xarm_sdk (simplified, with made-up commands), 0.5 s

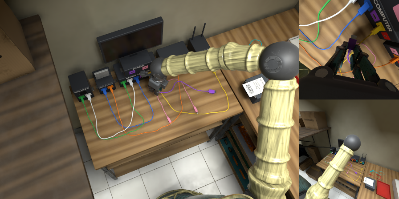R 724 -88 102, 6 5 -100, 56 -83 0, 19. Camera 206 136 1320, 36 -13 -92, -36 -93 -1
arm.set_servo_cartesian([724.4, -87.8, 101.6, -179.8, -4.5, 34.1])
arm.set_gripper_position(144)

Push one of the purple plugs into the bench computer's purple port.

arm.set_servo_cartesian([755.5, -61.7, 80.7, -180.1, -4.7, 0.4])
arm.set_gripper_position(3)
